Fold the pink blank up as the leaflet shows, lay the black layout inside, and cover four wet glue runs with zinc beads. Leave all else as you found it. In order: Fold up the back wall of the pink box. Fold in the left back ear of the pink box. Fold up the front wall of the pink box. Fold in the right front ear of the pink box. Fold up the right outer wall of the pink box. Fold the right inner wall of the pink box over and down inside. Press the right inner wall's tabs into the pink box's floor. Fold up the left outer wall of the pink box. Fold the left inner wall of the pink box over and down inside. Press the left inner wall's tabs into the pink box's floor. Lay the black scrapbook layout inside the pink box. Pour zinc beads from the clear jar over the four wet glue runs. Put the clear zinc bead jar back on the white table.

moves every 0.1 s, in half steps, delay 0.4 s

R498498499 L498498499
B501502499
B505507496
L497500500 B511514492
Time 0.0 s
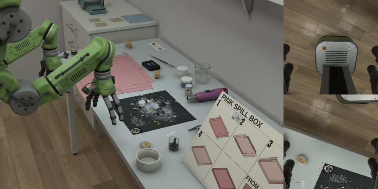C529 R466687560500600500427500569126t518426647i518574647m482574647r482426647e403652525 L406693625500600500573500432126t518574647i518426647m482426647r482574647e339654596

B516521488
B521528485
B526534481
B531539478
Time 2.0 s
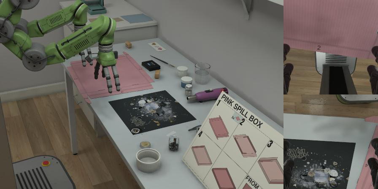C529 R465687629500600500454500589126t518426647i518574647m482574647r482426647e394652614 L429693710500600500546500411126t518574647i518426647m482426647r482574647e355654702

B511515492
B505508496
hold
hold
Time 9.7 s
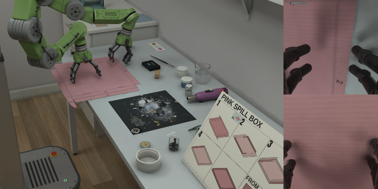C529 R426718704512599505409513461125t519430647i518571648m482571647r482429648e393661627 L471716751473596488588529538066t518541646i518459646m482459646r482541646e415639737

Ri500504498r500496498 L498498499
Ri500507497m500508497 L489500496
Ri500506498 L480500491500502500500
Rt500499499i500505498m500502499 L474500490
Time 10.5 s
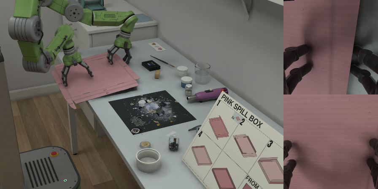C529 R420720701519598508410520461126t519430647i518572646m482571646r482429647e392661620 L467718750474596488588529538066t518541646i518459646m482459646r482541646e412643736

R501504503490500524500m500499500
R500506500488500524500 Lt500498500
R503512499488500525500 Lt500498500i500502500m500502500r500498500
R503518499488500525500r500501500 L495494496503500497500t500492499i500510499m500510499r500490499
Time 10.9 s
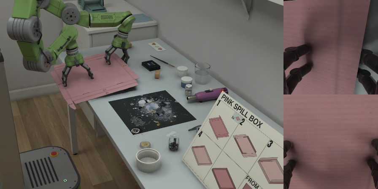C529 R420721701507600503409508460126t519429646i518572645m482572646r482429647e392661625 L466718749473596488588529538068t518543647i518459646m482459646r482541646e410644735

R501524496488498524500t500501501 L493490496504500493500t500485498i500519497m500519497r500480497
R499526496490498520500t499501501 L491486495t500477497i500526495m500526495r500471494
Rr500501501 L489482494501498496500t500485498i500515497m500515497r500478495
Rt499501501 L486482491t500490499i500506499m500506499r500480496
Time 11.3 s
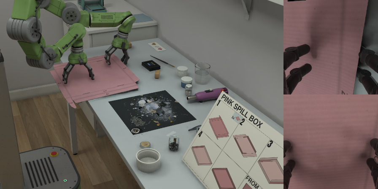C529 R421720702493600498408493461126t519429646i518571647m482571646r482429646e395661632 L465719749474596489588528538065t518545647i518464646m482464646r482540646e409645735

L481486488t500496500i500495502m500495502r500488498
Rr500498500 L476492488t500499500i500492503m500492503r500492499
Rt499499500 L476500488t500502501i500491503m500491503r500495500
Rt499498500r500498500 L478506489t500502500i500492502m500492502r500496499
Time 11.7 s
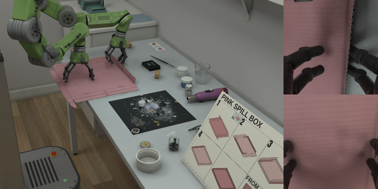C529 R421720702492600497408491461124t519431647i518571647m482571646r482431647e395660633 L463716748476597490588526539034t518532646i518482642m482482642r482532646e404648734

Rr500498500 L478510491t500502500i500494501m500494501r500496499
Rr500497500 L480516491i500495500m500495500r500495499
L483520493r500494499
L487518494i500497500m500497500
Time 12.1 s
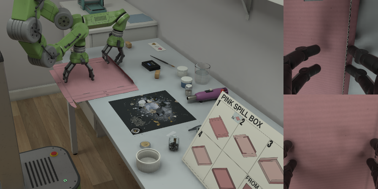C529 R421720702492600497408491461125t519430647i518571647m482571646r482431647e395660633 L459715746477597490589525539046t519535647i518473646m482473646r482536647e400651732

L492512498t500502500i500492500m500492500r500501500
Rt498499500 L504498501
Rr500498499 L512484508499502504500t500502500
L515474517501502498500t500503500i500495501m500495501r500501501
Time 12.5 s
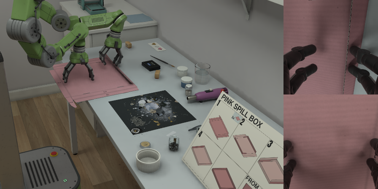C529 R420720702492600497408491461126t519429647i518571647m482571646r482430647e395660633 L457717745478597490589524539053t519537647i518468646m482468646r482539646e397653731

L511472526502500494500t500501500
Rr500498499 L497476543505500491500t500506500i500492500m500492500r500506500
L482480555506500489500t500502500i500497500m500497500r500502500
L469484566506500487500t500507500i500493500m500493500r500507500
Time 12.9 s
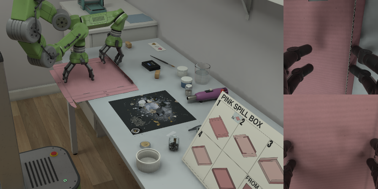C529 R421720702492600497408491461126t518430647i518571647m482571646r482429647e395660633 L459713748479597491589523539065t519541647i518460646m482460647r482542646e399651732

L465486571506500487500t500502500i500497500m500497500r500502500
Rr500499500 L464488575506500487500t500507500i500492500m500492500r500507500
L464490575506500487500t500502500i500497500m500497500r500502500
L463494570506500487500t500507500i500493500m500493500r500507500
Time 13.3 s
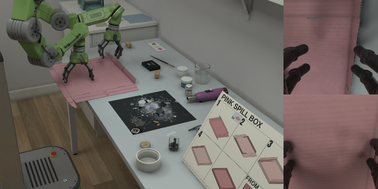C529 R420720702492600496408491462126t518429647i518571647m482571646r482428646e395660634 L456709758487599494591515539073t519545647i518455647m482455647r482545647e393653734

L468502561506500489500t500502500i500498500m500498500r500502500
L477516541504500493500t500507500i500493500m500493500r500507500
Rr500500501 L488526519t500510500i500490500m500490500r500511500
Rt499500501 L496522505t500516500i500485500m500485500r500516500
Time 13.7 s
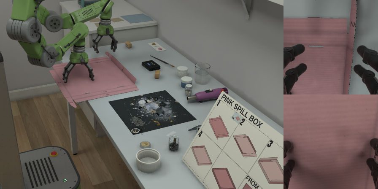C529 R420720702492600496408491462126t518429647i518571647m482571646r482428646e395660634 L448706773497600498592504540085t519551647i518449647m482449647r482550647e384656737

Lt500516500i500483500m500483500r500518500
Rr500501500 Lt500509500
R500526494 Lt500507499
Rt500499500 Lt500503500r500501500
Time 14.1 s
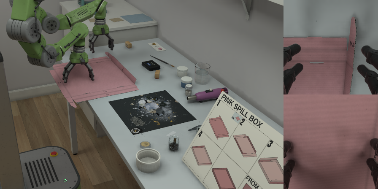C529 R420720702492600497408491462126t518429647i518571647m482571646r482428647e395660634 L444710778500600500592500540108t519563647i518438647m482439647r482562647e381658737

Lt500501500
L504502501
L506504502t500499500
Rt500499499r500501500
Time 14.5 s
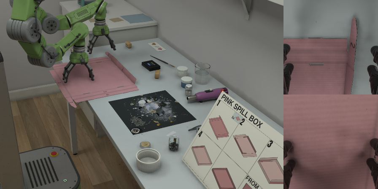C529 R420720702492600496408491462126t518429647i518571647m482571646r482429647e395660634 L444710778500600500592500540126t519575646i518426647m482426647r482574647e381658737

hold
hold
hold
L499520502
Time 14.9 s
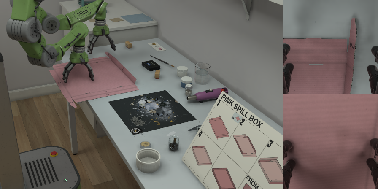C529 R420720702492600496408491462126t518429647i518571647m482571646r482429646e395660634 L444710778500600500592500540126t519574647i518426647m482426647r482574647e381658737

L497540501
Rr500502501 L496548501
Rt500500501 L494544500500498500500
L478528495
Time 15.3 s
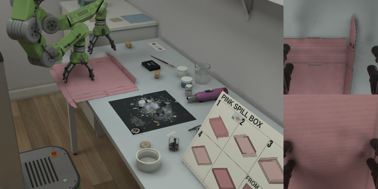C529 R420720702492600497408491461126t518429646i518571647m482571646r482429646e395660634 L444712779500600500592500540126t519574647i518426647m482426647r482574647e381658737

L461512490
L459502485
L466502481
Rt500499500r500502501 L474502475r500499500
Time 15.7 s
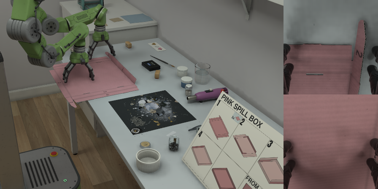C529 R421720702492600497408491461125t518430646i518571647m482571646r482429646e395660634 L442720778500600500591500541126t519574647i518426647m482426647r482574647e378661736

L480502471
L487502467r500498500
L496502465
L505502466
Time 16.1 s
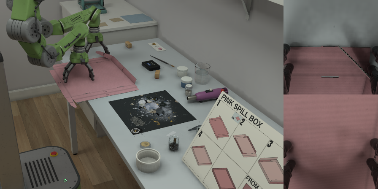C529 R421720702492600496408491461126t518429646i518571647m482571646r482429646e396660634 L433720773501600500591500541126t519574647i518426647m482426647r482575646e371663731

L511502466
Rt499499501r500503502 L519502468r500501500
L524502472
L528502479
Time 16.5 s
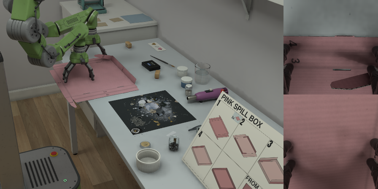C529 R420720702492600497408491461126t518429646i518571647m482571646r482429646e395660634 L433720766500600500591500541126t519574647i518426647m482426647r482573646e367664728

Rr500503501 L528502486
L526500491
R498522493 L517498499
R490502491497496510500 L494490506
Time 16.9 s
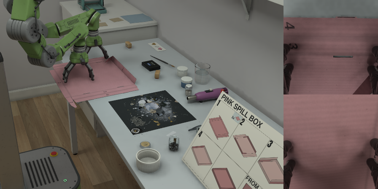C529 R420720702492600497408491461126t518429647i518571647m482571646r482429647e395660634 L436720761500600500591500541126t519574647i518426647m482426647r482574646e368664727

R485480487498496506500t500501499i500497500m500496500r500503500 L476476516t500497500i500503500m500502500r500497500
R487462489503498499500t501505500i500495500m500494501r500505500 L473458519t500496502i500506502m500506502r500494503
R494462492504498493500t501507499i500493500m500492500r500506499 L484446512501500498500t500488504i500518505m500518505r500481505
R504476493506498489500t500510500i500490500r500509499 L511454491t500479504i500531505m500532505r500468505
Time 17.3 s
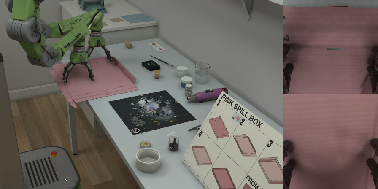C529 R420720701492600496409491461126t518428647i518571647m482571646r482428647e395660633 L439719760500600500591500541126t519574647i518426647m482426647r482574647e370664728

R517488493507500485500t500510500i500494500m500493500r500511500 L539474468503500499500t500502499i500498499m500498499r500502499
R525498495507500483500t500508500i500491500m500490500r500512500 L566492450503500497500t500499500i500503500m500503500r500498500
R528502496507500483500t500506500i500489500m500487500r500506500 L578504439502500492500t500513496i500480495m500480495r500520495
R529504495507500483500t500506500i500489500m500488500r500508500 L582510432502500492500i500488496m500488496
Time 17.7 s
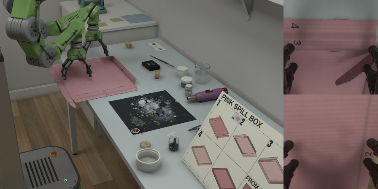C529 R419713700497600499409497459111t519436647i518563647m482563647r482437647e393659629 L437710762501600500591499541103t519561650i518443651m482443651r482557651e369662728

R529502495508500482500t500506500i500489500m500488500r500506500 L581510429502500492500
R527502494508500482500t500507500i500490500m500495500r500511500 L581506431502500492500
R525502495508500482500t500507500i500495500m500495500r500505500 L581506431503500490500
R522504497507500483500t500508500i500495500m500496500r500505500 L582508432503500490500
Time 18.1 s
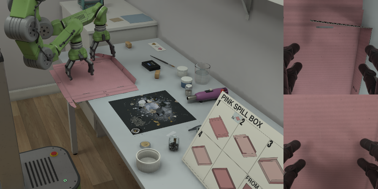C529 R426713699509600504409509459090t518445647i518551647m482550646r482447647e392660625 L452710751504600502591495541118t519568648i518434649m482434649r482566649e377661727

R516504497506500487500t500499500i500496500m500495500r500504500 L580510433501500492500
R509500499t500509499i500479497m500479497r500521497 L566506443501500492500
Rt500501500i500499500m500499500r500502500 L549504457
Rt500504500 L526502477
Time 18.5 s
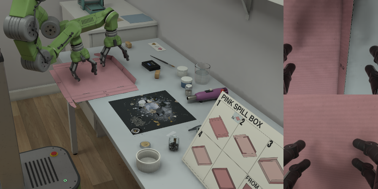C529 R431714698521597509411523460073t518454647i518543647m482543646r482456647e390661621 L470712737509599505591490540125t519571647i518429647m482429647r482570647e388659724

hold
Ri500505500
L497500501501500498500
hold
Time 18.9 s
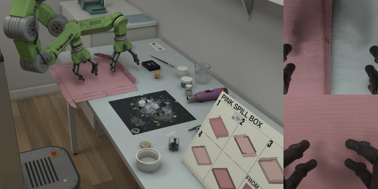C529 R433714698523597511412526461062t518458647i518536646m482536646r482463646e390661620 L481713727512599506591487540125t519571647i518429647m482429647r482570647e397655721

B499500500
B492502500
B478506501
B462511501
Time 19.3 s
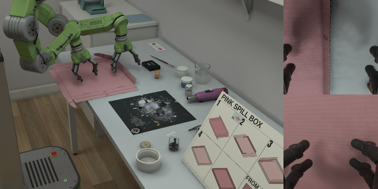C529 R433714698524597511412526461066t518459647i518541647m482540646r482459647e390661620 L481713728513599506591486540125t519571647i518429647m482429647r482570647e397655721

B451514501
B446515501
L494494500 B448514501
B455512501
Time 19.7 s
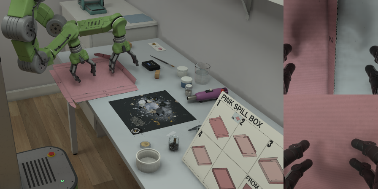C529 R423714697523597511412525461066t518459647i518541647m482540646r482459647e381661618 L471714726512599506591487540125t519571647i518429647m482429647r482570647e387656719

B468509501
B484504501
hold
hold
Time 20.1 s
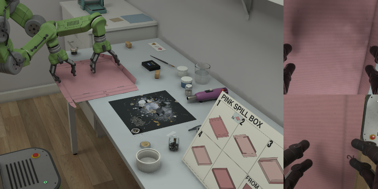C529 R401713693524596511412527460066t518459647i518541647m482540646r482459647e360661615 L449712723513599506590485540125t519571647i518429647m482429647r482570647e366655716

hold
hold
hold
hold
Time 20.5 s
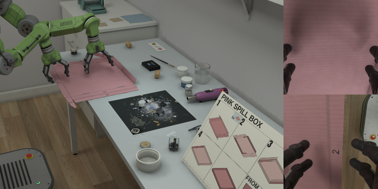C529 R398714693523597511412526460066t518459647i518541647m482540646r482459647e356661615 L447713723513599506590486541125t519571647i518429647m482429647r482570647e362655715

hold
hold
R504518501 L502520501501500498500
R506536502 L502538501501500496500
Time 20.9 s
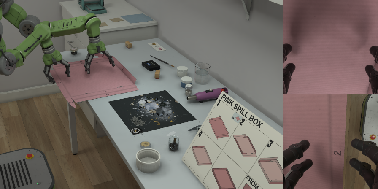C529 R398714693524597511412526460066t518459647i518541647m482540646r482459647e356661614 L446713722513599506590486541125t519571647i518429647m482429647r482570647e361656715

R506542502 L500546500501500496500
R508538502 L500540500502500494500
R513528504 L496530499
R518518508 Li500504501m500504501
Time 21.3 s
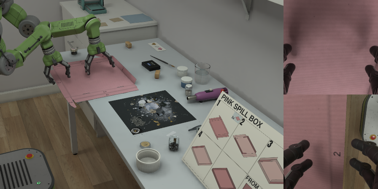C529 R399718693523597511412526460066t518459647i518541647m482540646r482459647e356661615 L447717723513599506590485541125t519571647i518429647m482429647r482570647e361656715

R526510511
R526502511 L492528499i500505502m500504502
R517488507 Lm500505502
R510474503 Li500506503
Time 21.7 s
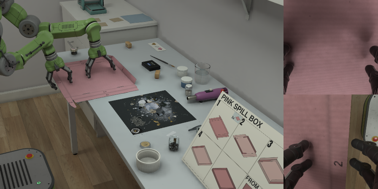C529 R401724694524597511412526460066t518459647i518541647m482540646r482459647e356663617 L448719723513599506590485540126t519571647i518426645m482427646r482570647e363655716

R509466505i500496500 Li500507503m500506503
R511466506m500495500 Lm500506503
R513468506i500494500m500494500 Li500507503m500507503
R515472507i500493500m500493500 Li500508503
